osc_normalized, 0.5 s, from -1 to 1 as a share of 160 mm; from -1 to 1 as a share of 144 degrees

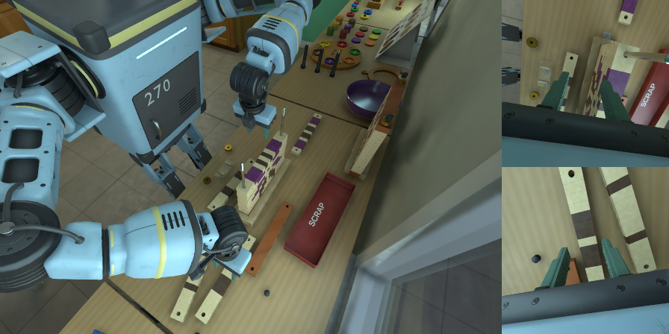R 463 -304 81, 0 -20 -98, -100 1 0, 48. L 349 66 215, 0 21 -98, 100 1 0, 48. Base. Camera 600 -377 733, -31 49 -81, 86 51 -2

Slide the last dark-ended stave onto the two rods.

[0.000, 0.000, 0.000, 0.000, 0.000, 0.000, 0.12, -0.208, 0.648, -0.146, 0.002, -0.002, -0.004, 0.12, 0.000, 0.000, 0.000]
